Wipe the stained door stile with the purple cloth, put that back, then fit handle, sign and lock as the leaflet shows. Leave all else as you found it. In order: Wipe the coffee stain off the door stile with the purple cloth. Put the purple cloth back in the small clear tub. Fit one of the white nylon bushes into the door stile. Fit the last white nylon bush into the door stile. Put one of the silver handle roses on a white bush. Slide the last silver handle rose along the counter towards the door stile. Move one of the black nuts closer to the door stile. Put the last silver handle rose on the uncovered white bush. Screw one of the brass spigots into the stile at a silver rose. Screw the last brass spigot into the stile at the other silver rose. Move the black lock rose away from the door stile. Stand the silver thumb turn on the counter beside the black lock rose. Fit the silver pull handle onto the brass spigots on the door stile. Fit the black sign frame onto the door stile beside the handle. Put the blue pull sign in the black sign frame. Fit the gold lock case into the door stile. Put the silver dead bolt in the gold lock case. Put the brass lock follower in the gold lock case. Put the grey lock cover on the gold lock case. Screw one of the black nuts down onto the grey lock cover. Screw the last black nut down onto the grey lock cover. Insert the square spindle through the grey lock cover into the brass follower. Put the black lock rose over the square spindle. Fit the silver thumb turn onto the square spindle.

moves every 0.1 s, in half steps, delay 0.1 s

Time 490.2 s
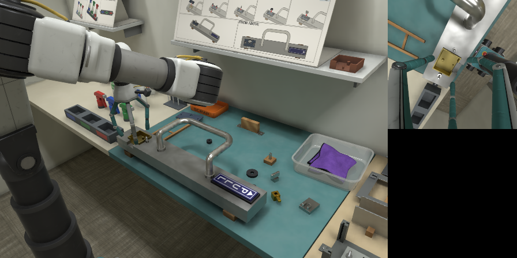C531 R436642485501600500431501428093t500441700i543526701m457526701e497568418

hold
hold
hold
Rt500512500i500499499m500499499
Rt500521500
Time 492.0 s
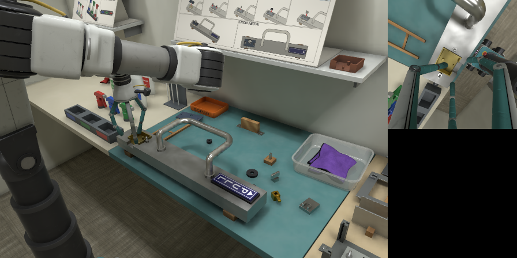C531 R435642485501600500431501428066t500480700i543525700m457525700e499561421

Re511404533
Re505406534
Re501426527
R499498498
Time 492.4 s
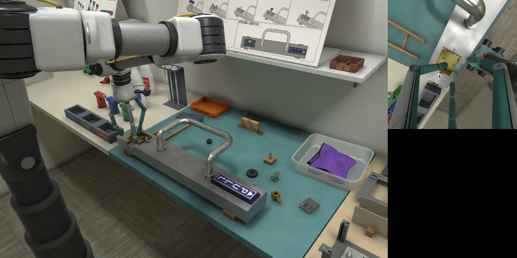C531 R436642485501600501431501428066t500480700i543525700m457525700e501542428

hold
hold
hold
hold
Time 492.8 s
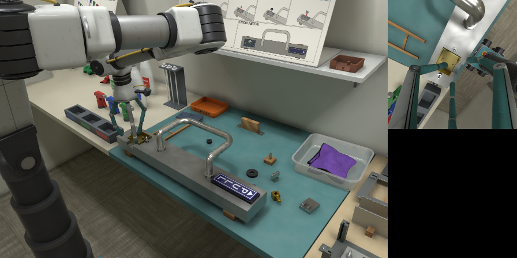C531 R436642485501600500431501428066t500480700i543525700m457525700e501540429

R503478496i497498500m503498500
R511454492i492495500m508495500
R530422479i490494500m510494500
R550402466499502498500i489494500m510494500
R573400451i489494500m511494500
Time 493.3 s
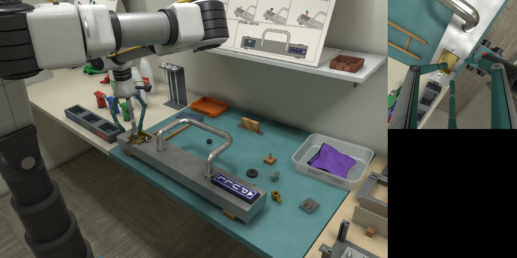C531 R438636484501600501431501428055t500480700i536520700m465520700e503536426

R593412440500504500500i489494500m511494500
R608440430498504501500i489494500m511494500
R616466425498506501500t500504498i496497498m504498498e550464361
R621484421t500512496i488493496m512493496
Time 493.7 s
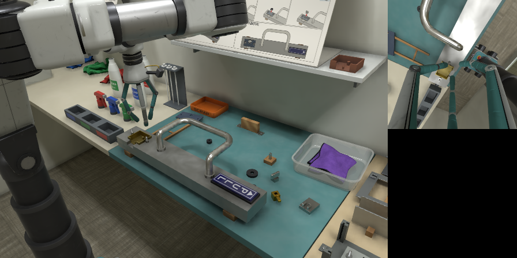C531 R452622475501600501429501429034t500480700i522513700m478513700e512526410

R622494420499504498500t500499500i498499500m502499500
R622496420499504498500m500500502
R624498419499506498500
R625498420e505494358
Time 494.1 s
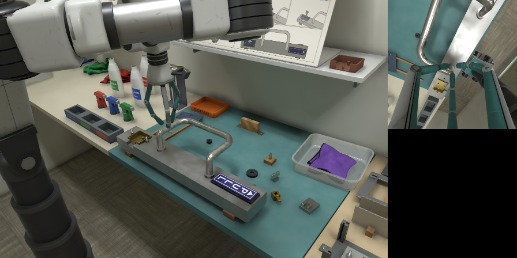C531 R475620460500600501427501431027t500481699i517510699m483510699e518523380

R625498420499504498500e497494365
R625496420499504498500e488494374
R624496419497506499500
R624496419
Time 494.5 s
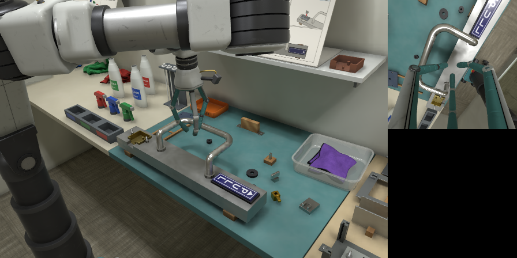C531 R494620449501600501426501433028t500480700i518510699m482510700e518523364

R624498419499506498500
R624498419
R624498419500506500500
R624496419e478504430
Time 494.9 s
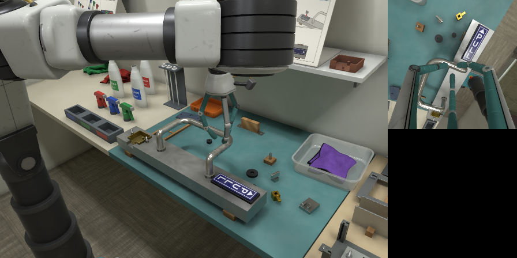C531 R515620436500600500424500435028t500480700i518510699m482510700e515523347

R625498420499506498500e480502443
R623502421e482502455
R621512421499504498500e486504466
R613536427499504498500e493508483
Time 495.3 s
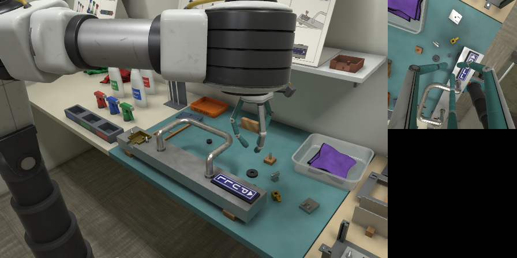C531 R536620422500600500422500438028t500480700i518510699m482510700e511524337

R602564433
R589592442499504498500
R579608448
R570616453499504498500
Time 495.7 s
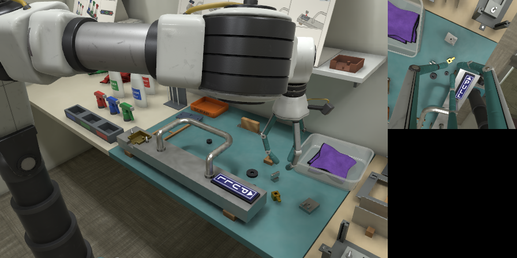C531 R554629411500600500421500439028t500480700i518510699m482510700e510526336

R561616458
R545600469501502497500e515528544
R524578482
R510546493
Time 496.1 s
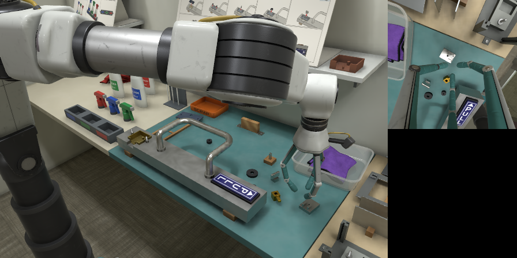C531 R565649404499600499420499440028t500480700i518510699m482510700e513531342

hold
hold
hold
hold
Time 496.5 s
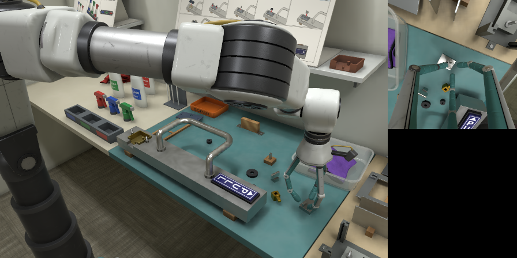C531 R566655403500600500420500440028t500480700i518510699m482510700e514532345

hold
hold
R496496500
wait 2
Rt500483501m501499500
Rt500482501
Rt500482501
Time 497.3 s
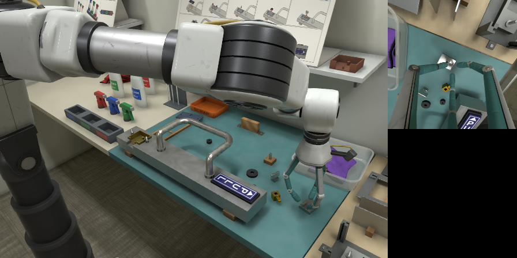C531 R566655403500600500420500440031t500475700i518510699m482510700e514532345

Rt500483499
Rt500485499
hold
hold
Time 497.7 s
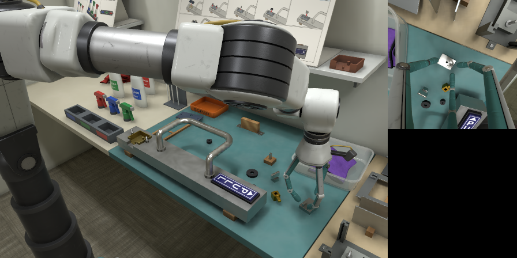C531 R566655403500600500420500440048t500448700i518510699m483510700e514532345

hold
hold
R496512500500502500500
R494528501
R494538501
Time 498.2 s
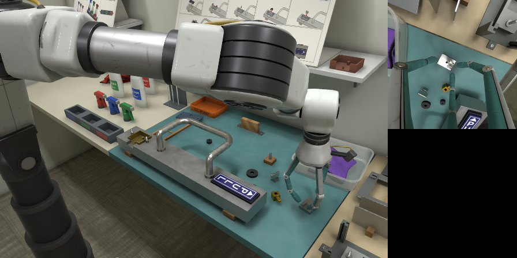C531 R566656403500600500419500441049t500447700i518510699m483510700e514532345

R496538500
R496524497
hold
R496502500
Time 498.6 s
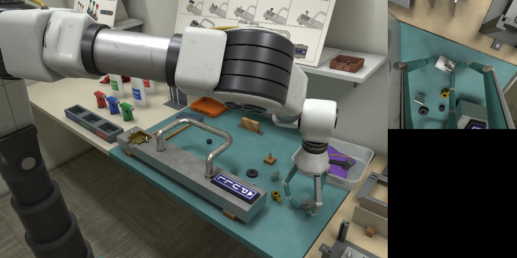C531 R566662403500600500419500441049t500447700i518510699m483510700e514535348

hold
hold
hold
Rt500511500i494496501m507496500
hold
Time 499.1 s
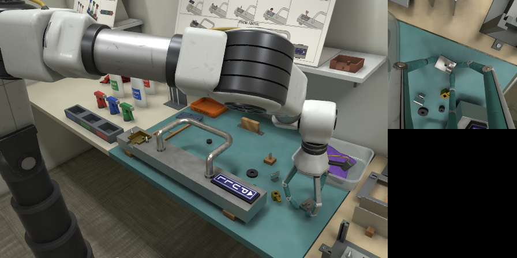C531 R566662403500600500419500441049t500447700i517510699m483510700e514535348

Rt500509500i493496500
Rt500512499i492495498m507494499
Rt500514498i491493497m508493498
Rt500514498i491491496m508491497
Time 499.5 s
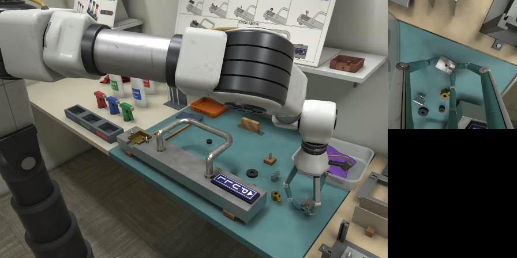C531 R566662403500600500419500441037t500453700i511509700m489509701e514535348

Rt500514499i491488496m508488496
Rt500514498i492486495m507486495
Ri493485495m506485495
hold
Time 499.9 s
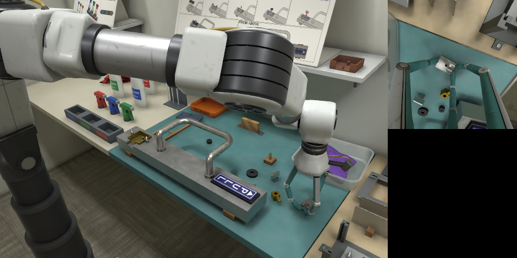C531 R566662403500600500419500441035t500452700i510507700m490507700e514535348

hold
hold
R497482499
R497470499
R498470501
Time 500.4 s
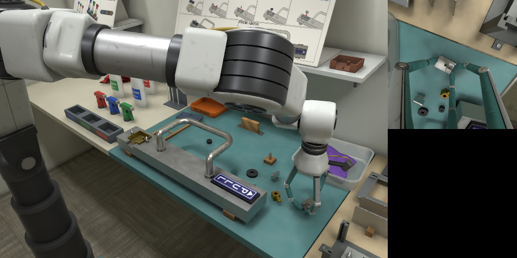C531 R566662403500600500419500441035t500451699i510506699m489505700e514535347

hold
R498488501
hold
hold
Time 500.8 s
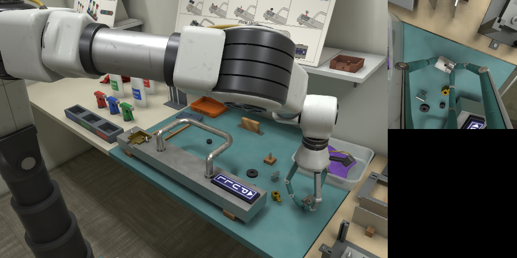C531 R566659403500600500419500441035t500451699i510505699m489505700e514534346

hold
R485478506500508500500
R474458514500516500500
R455428527499526498500
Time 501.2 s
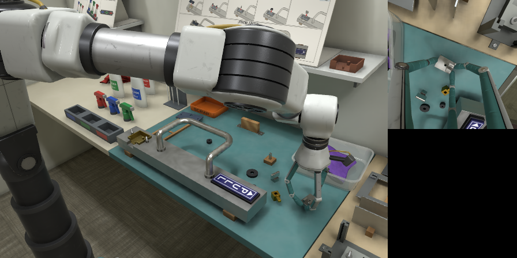C531 R566658403500600500419500442035t500451699i510505699m489505700e514534346

R442402536499536498500e492468468
R432386542499542498500
R427378546499546498500
R426378547499548498500
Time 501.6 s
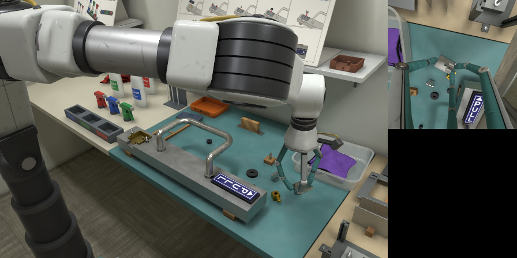C531 R557643409501600499408501460035t500451699i510505699m489505700e512528338

R422380549499550498500
R413396557499556498500
R401416565498564496500
R387448573498572496500e515486533
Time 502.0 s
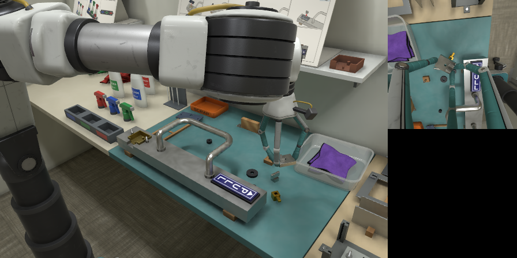C531 R546626416502600499401502484035t500451699i510505699m489505700e511526336

R378472578498578496500e518488549
R376488581500580496500e523492563
R374494582500582496500e523494576
R374498582502582495500e524496582
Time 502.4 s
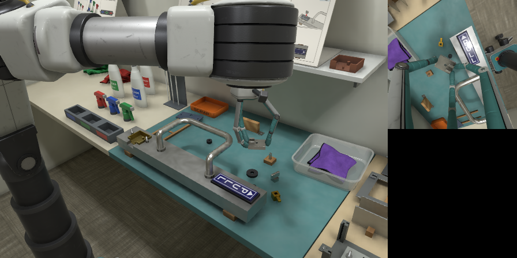C531 R527620429504600497404505526035t500451699i510505699m489505700e513523343

R372498583502584495500e523498592
R371498582502584495500e521500600
R371496582502584495500e517502611
R374496582502582492500e509502621
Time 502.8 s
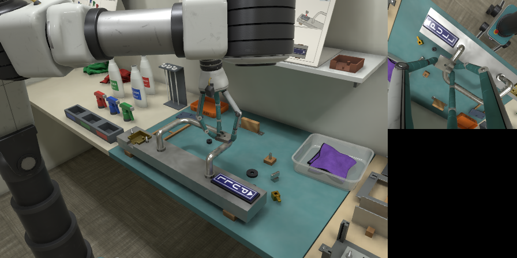C531 R507620442506600495426507567035t500451699i510505699m489505700e517523359

R374496582502582492500
R373498581502582492500
R373496581504582491500
R371498582504582491500e479516637
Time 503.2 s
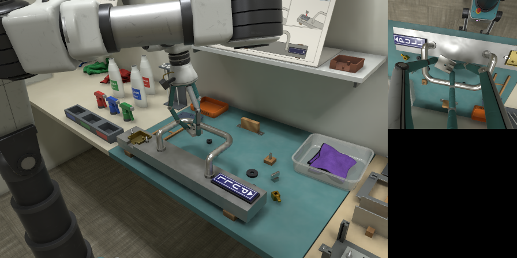C531 R487620456508599493464509593035t500451699i510505699m489505700e518524381

R374496582504582491500e470516637
R374498582506584490500e459516638
R374500582506582490500e452518633
R375512580506580490500e440526633
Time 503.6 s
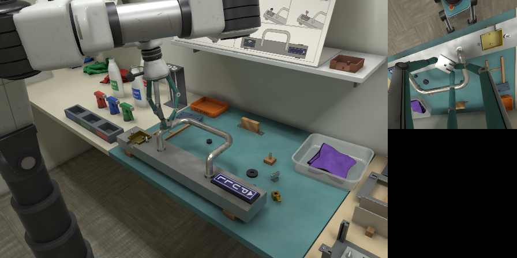C531 R464620471510599491516508598035t500451699i510505699m489505700e511527411

R380528577506578490500e436536621
R391558568507570492500e433550607
R409582559505560493500
R432594542504544495500
